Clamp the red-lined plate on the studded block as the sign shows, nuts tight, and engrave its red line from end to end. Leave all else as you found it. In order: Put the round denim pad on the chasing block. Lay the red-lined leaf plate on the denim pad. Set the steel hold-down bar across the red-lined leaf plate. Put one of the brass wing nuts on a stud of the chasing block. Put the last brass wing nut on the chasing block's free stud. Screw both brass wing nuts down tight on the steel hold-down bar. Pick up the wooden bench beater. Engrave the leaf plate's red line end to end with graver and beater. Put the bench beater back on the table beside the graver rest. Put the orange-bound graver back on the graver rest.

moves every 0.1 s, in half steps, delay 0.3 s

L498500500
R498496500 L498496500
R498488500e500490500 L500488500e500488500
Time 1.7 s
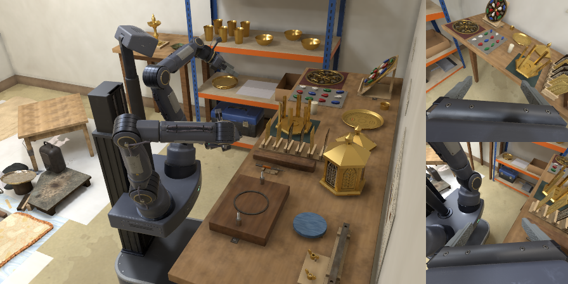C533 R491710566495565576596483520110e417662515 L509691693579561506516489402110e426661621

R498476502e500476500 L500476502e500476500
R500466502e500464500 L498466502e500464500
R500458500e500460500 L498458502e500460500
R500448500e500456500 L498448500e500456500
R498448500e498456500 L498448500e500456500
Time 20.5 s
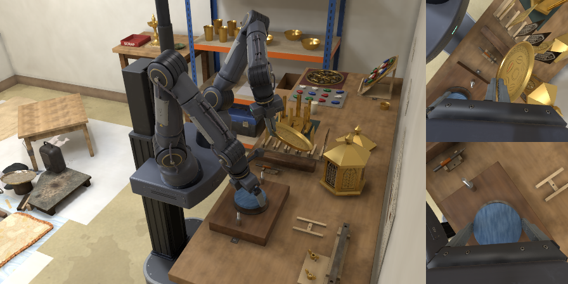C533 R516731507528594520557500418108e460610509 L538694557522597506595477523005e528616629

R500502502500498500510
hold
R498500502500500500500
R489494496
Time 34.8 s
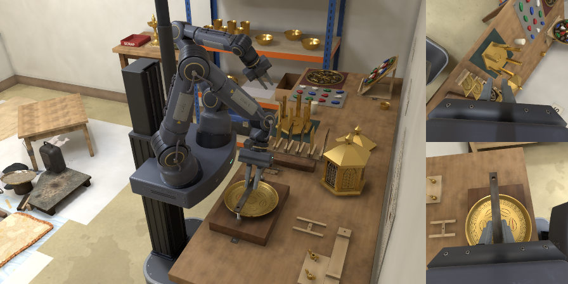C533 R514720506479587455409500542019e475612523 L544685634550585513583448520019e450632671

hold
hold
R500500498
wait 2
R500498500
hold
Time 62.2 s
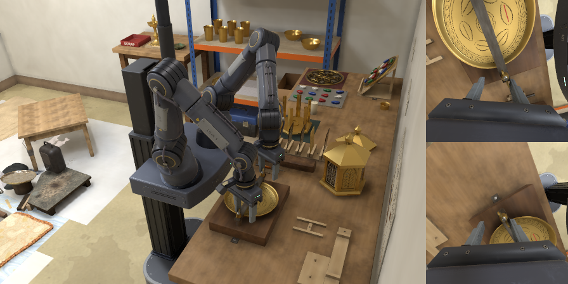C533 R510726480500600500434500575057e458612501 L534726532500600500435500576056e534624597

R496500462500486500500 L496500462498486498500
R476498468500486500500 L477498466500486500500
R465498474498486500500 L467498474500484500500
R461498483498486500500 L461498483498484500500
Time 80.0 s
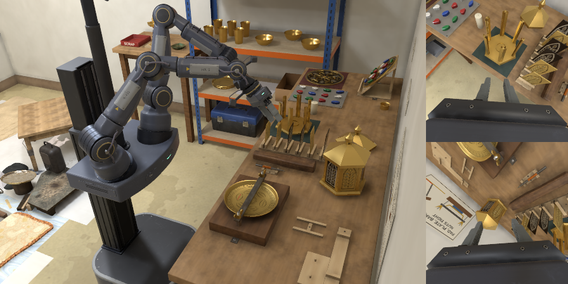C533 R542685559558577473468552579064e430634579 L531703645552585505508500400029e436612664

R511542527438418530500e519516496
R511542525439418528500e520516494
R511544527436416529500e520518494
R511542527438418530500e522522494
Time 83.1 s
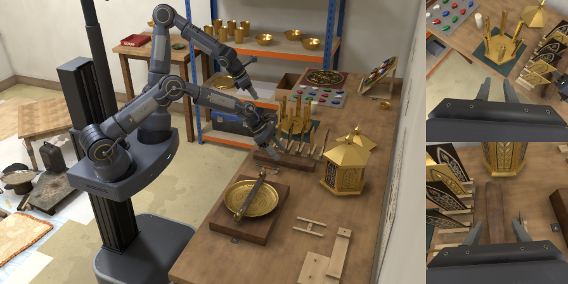C533 R550737575558577473458500409064e446658581 L530702645552585505508500400029e436612664

R496514499
R496504499
hold
R498498500500500498460
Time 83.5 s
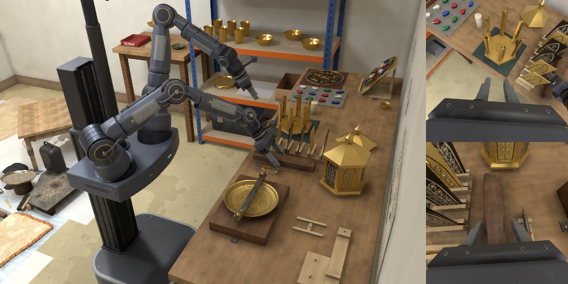C533 R550744575558577474459500409064e447661582 L531702645552585505508500400029e436612664

R498498500500500500460
R498498500500500500460
R498498500500500500460
R497498497500500500460
R496498499500500500490
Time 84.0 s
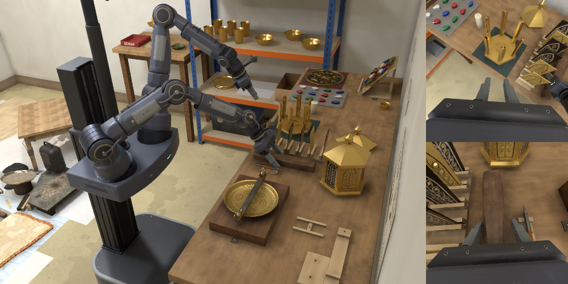C533 R550744576559577474459500409049e447661582 L530702645552585505508500400029e436612664

R496498499500500500490
R498498500500500500490
hold
hold
hold
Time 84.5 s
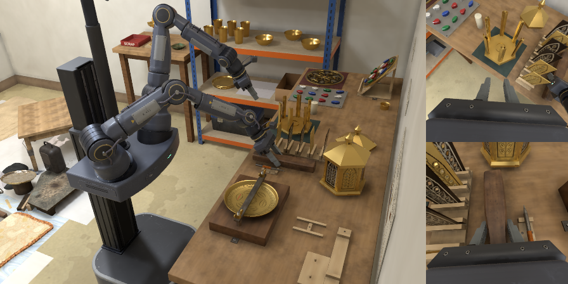C533 R550744576559577474459500409043e447661582 L530702645552585505508500400029e436612664

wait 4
R500498500
hold
hold
hold
R498498498500500500512
hold
hold
hold
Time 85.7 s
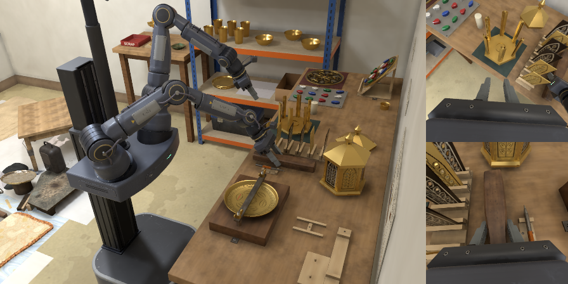C533 R550744576558577474459500409043e447661582 L530702645552585505508500400029e436612664

R496498501
R494498501
R494496501500500498460
R496496499500500498460
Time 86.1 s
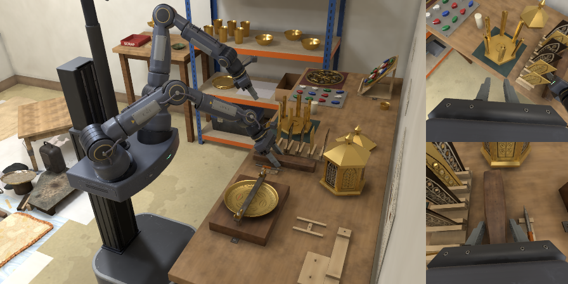C533 R550744576558577474459500409055e447661582 L531702645552585505508500400029e436612664

R496498499500500500460
hold
R498498500
R498498500500500500460
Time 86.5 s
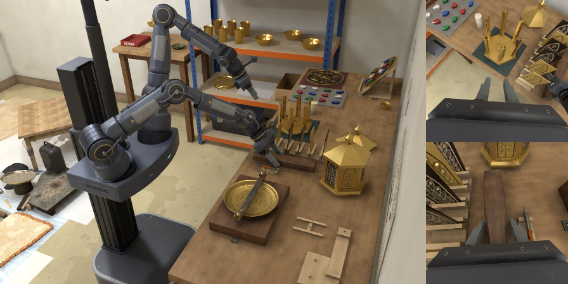C533 R550744576559577474459500409054e447661582 L530702645552585505508500400029e436612664

R498498500500500500490
R498498500500500500490
R498498500500500500490
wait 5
R500482498500500500504
R503464497
R503438497500500498500
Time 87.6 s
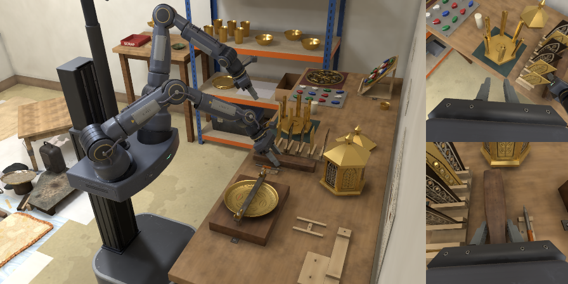C533 R550744576558577474459500409043e447661582 L530702645552585505508500400029e436612664

R497422493501498496500 L497498497
R484408480504494491500 L498498483500502500500
R470406461505488485500 L500498463502506502500
R457408446508484481500 L502496433501510504500
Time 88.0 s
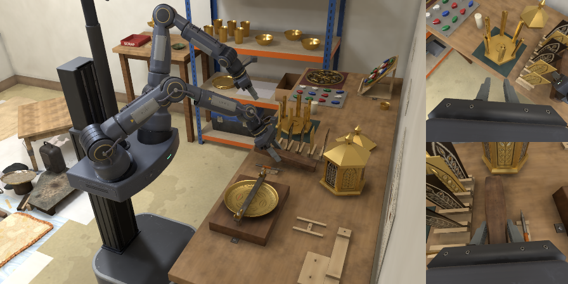C533 R550733575559577474460501409043e445654579 L531702645552585505509500400029e436612664

R451414440510482482500 L503494409503514507500
R448418436512482480500 L506496389502516509500e577534521
R446422429512482480500 L507496375502520511500
R441432422513482478500 L508498369502522511500
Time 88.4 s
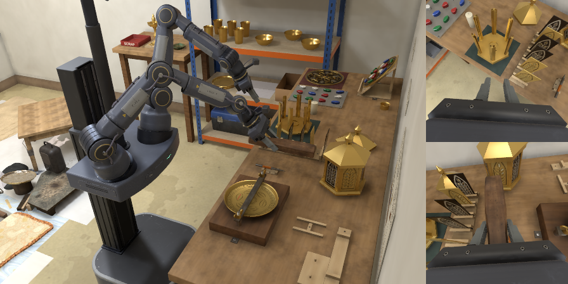C533 R543715565570570486471510405043e434633570 L531702632550587502502501400029e442615666

R440446419512482480500 L506500368502522511500
R435460412514484481500 L506508368502522511500
R435472410516488481500e443484347 L505520374502522509500
R436478406514490481500e438500350 L505540382502522509500
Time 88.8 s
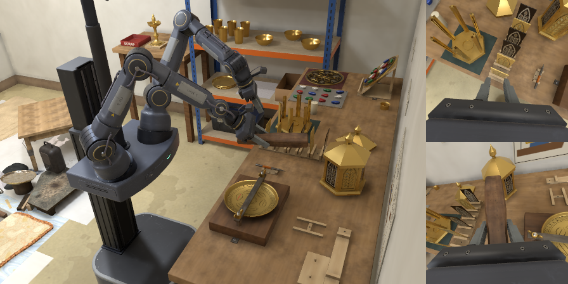C533 R531701550580560503486523404043e422618547 L534702606543590497487502401029e463624666

R435478404515490479500e432510362 L504558388500522508500
R433476404513490478500e427514382 L504576396500522510500
R434478406513492478500e431514411 L503584411498520508500
R437478404511492478500 L503584431499518506500
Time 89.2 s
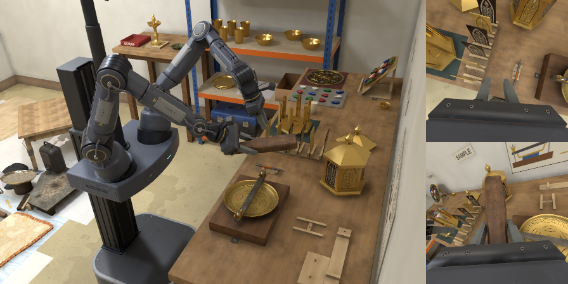C533 R518696530587547516499534406043e408616517 L536710580535593492471502404029e482635653

R435480404511492478500 L500580451499514504500
R433480404509492477500 L500562473
R434482406505492478500 L499542494e516528493
R435486404500488482500 L500520502
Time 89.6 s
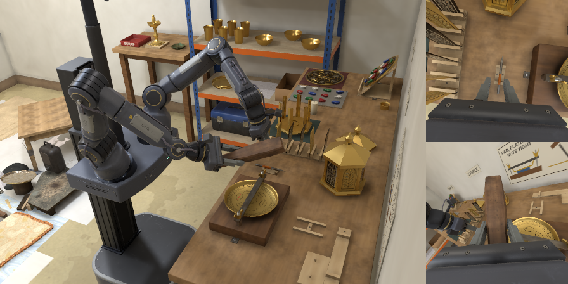C533 R504692511592531525511541409043e395619503 L536728565528595488459501409029e493648641

R433490402496484483500
R431496401491480484500
R433500404488480487500
R431502403488478489500
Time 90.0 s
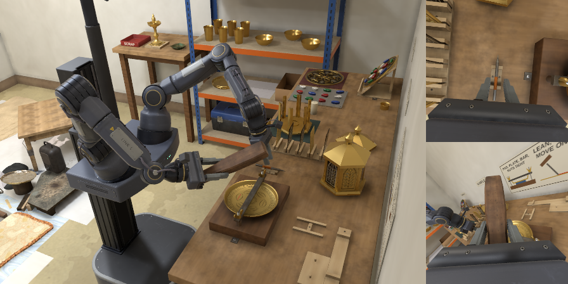C533 R490689491592518534525539411043e389621497 L537734564528595487458500409029e495651640

R434502408488478489500
R440502417490480490500
R450502430490484490500
R465500452493488492500
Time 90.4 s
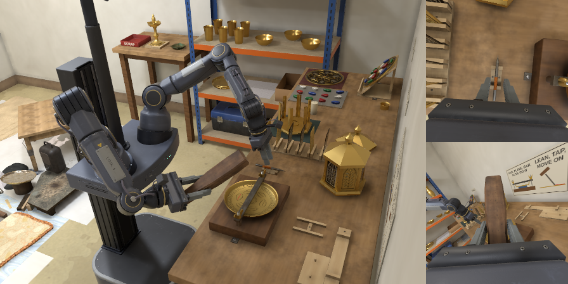C533 R476689472587514548542529414043e389627489 L537734563528595487458500409029e495651641

R476500468495494495500
R489498485
hold
R500496502
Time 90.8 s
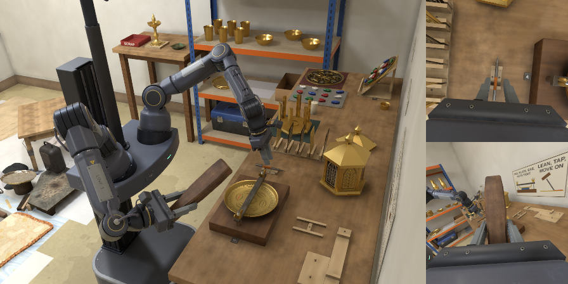C533 R468690460583513555552522417043e390634482 L537734563528595487458500409029e495651641

R500496502500498500500
hold
hold
hold
hold
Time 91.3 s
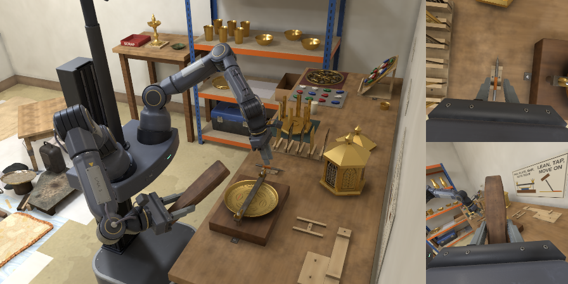C533 R467690460582513556552521418043e390634482 L537734563528595487458500409029e495651641

R499496504 L499500504
R499496506500500498500 L501500506
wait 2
R500498502
hold
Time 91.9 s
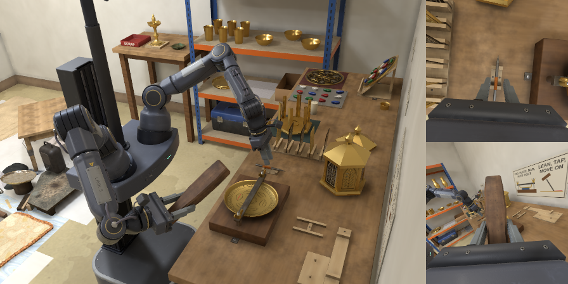C533 R467690460582513556553521418043e390634482 L537734564528595487458500409029e495651641

L505498497
L517496487
L537492473
L556490459
L557484435
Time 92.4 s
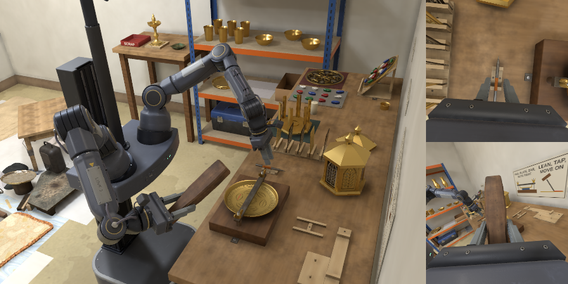C533 R468690460582512556553521418043e390634482 L539734563529595487458500409029e495652640

L542478409
L501476400
L455476406500498500500e486508421
L428486425e486498444
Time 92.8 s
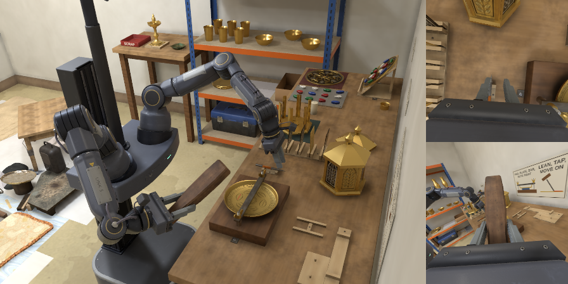C533 R468690460582513556552521418043e390634482 L549731549528595487458500409029e498659625

L427506447
L449522473
L475530491
L494526501
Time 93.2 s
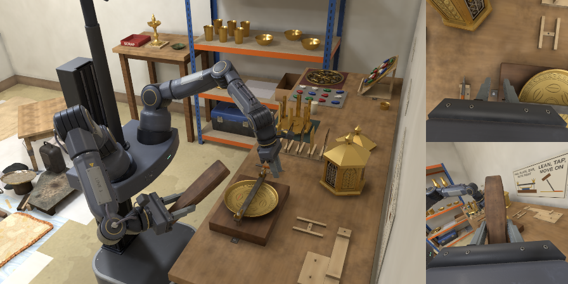C533 R467690460582512556553521418043e390634482 L538729533528595488459500409029e495659613

L499514504
hold
hold
hold
